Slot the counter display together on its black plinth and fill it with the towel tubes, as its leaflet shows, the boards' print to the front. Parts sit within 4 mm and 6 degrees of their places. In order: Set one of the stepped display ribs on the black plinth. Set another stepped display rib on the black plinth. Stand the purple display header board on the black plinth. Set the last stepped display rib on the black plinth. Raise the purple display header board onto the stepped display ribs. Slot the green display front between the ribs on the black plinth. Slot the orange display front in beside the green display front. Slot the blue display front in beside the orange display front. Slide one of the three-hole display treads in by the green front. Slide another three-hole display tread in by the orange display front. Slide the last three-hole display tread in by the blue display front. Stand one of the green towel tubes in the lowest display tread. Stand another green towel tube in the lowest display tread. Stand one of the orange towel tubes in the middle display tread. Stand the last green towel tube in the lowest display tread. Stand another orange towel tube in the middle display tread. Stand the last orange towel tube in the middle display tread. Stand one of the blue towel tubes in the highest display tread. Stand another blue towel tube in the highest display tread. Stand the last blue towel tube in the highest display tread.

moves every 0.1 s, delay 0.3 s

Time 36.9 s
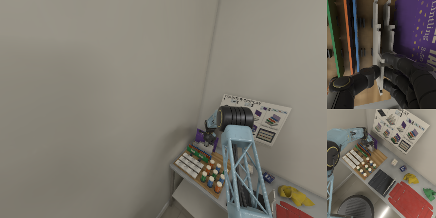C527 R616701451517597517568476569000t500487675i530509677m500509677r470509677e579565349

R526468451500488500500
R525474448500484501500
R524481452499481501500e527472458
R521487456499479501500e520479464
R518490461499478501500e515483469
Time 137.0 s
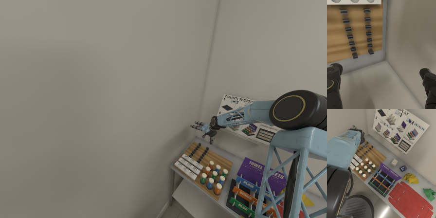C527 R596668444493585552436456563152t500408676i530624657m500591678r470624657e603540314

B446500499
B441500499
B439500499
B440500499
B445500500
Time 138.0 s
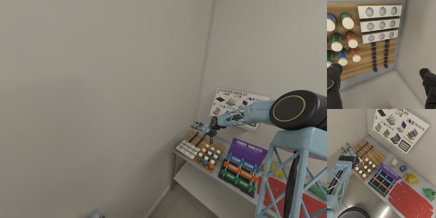C527 R596667444493585553436455563152t500408676i530624657m500591678r470625657e603540315

hold
hold
hold
hold
hold
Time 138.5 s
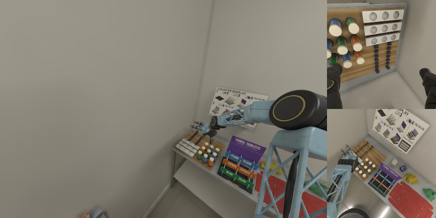C527 R596668444493585552436455563152t500408676i530624657m500591678r470625657e603540315

hold
hold
R500502500
R500508500e500508500
R500515500e500516499
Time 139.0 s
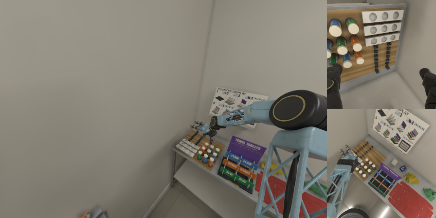C527 R596668444493585552436456563152t500408676i530624657m500591678r470625657e603540315

R500522500e500521500
R500526500e500523502
R500525500e500523502
R500522500e500522500
R500520499e500521499
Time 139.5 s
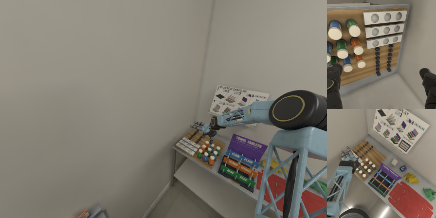C527 R596669444493585552436455563152t500408676i530624657m500591678r470625657e603541316

R500521499e500521500
R501520500e500520500
R500518500e500520499
R500514500e499518497
Re499510498
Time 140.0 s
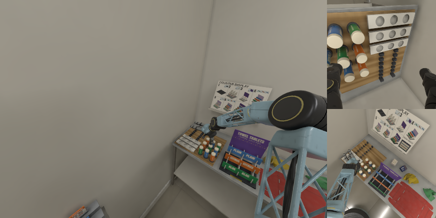C527 R596669444493585552436456563152t500408676i530624657m500591678r470625657e603541316

hold
hold
hold
hold
R492504510
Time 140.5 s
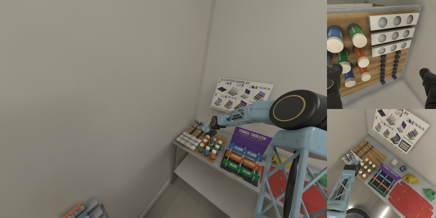C527 R596667444493585552436455563152t500408676i530624657m500591678r470625657e603540315

R483507521
R472511533
R464513539500500499500
R459517541
R457521539
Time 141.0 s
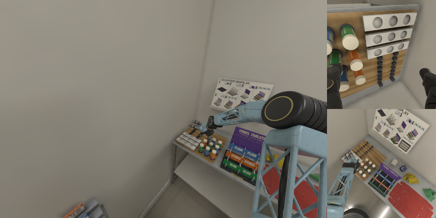C527 R589670452492585552436455563152t500407676i530624657m500591678r470625657e598544323

R462526533
R470531527
R482529517
R493522507
R498511500
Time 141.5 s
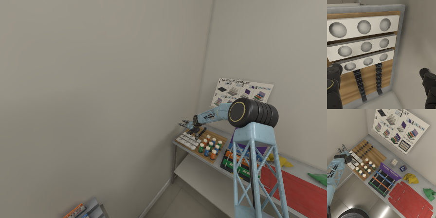C527 R569683472493585552436456563152t500407676i530625657m500591678r470625657e584557342

hold
hold
hold
hold
hold
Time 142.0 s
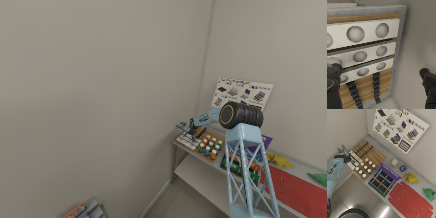C527 R567689473493585552436456563152t500407676i530625657m500591678r470625657e581561345

R501500500
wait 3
R501501499
R502502498
R502506498
R501510499
R500513500
R500511501
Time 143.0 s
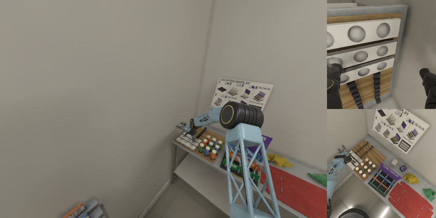C527 R567690473493585552436456563152t500407676i530625657m500591678r470625657e582561346

R500505500
R500505500499499500500
R502508498497499498500
R504510496495500494500
R504513495493500492500
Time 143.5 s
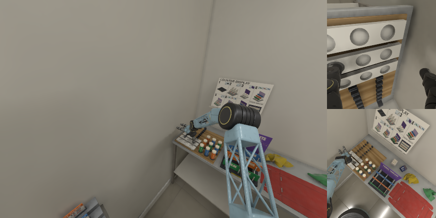C527 R568694473494585551436457563152t500408676i530624657m500591678r470625657e581563347

R504514496491500491500t500498499
R505515496490500490500t500497499
R504515497491500490500
R502514498491501490500
R502513498491501490500
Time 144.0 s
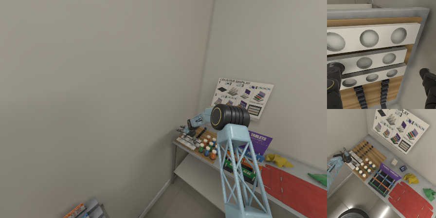C527 R570698471506592539430476568152t500408676i530625657m500591678r470625657e569567352

R500510500492500491500
R500507500494500493500t500502500m500498500
R501505500497500496500t500506500m500495500
R500502500m500495500
Rt500505500m500496500
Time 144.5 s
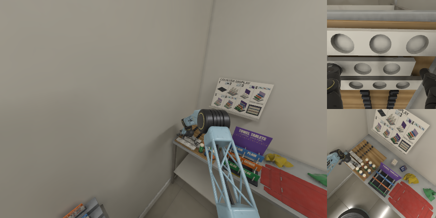C527 R571704470523595523428501570152t500406676i530625657m500591678r470625657e559576358

Rt500506501m500496500
Rt500503501m500498500
Rt500507502i500497503m500492502r500497503
Rt500511503i500493506m500486503r500493506
Rt500514504i500493506m500482504r500493506
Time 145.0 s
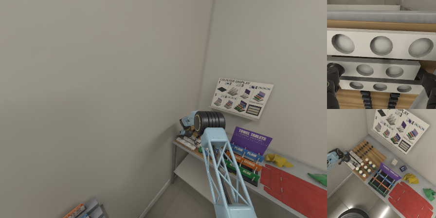C527 R571705470525594521428504570148t500412675i530625657m500583678r470625657e557577359

Ri500492506r500492506
Rt500513503i500492506r500492506
R501500499i500492506r500492506
R501492499i500492505r500492505
R499481501i500492505m500483503r500492505
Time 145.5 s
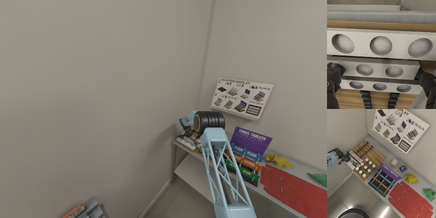C527 R571705470526594521428504570142t500414676i530616664m500579680r470616664e557577359

R494465505t500510503i500493505m500484503r500492505
R488454507500499500500i500492504m500485503r500492505
R486449505i500496502m500486502r500494503
R489448500500499500500t500509502i500500499m500485502r500497501
R499459488500498500500t500511503i500498501m500483503r500498500
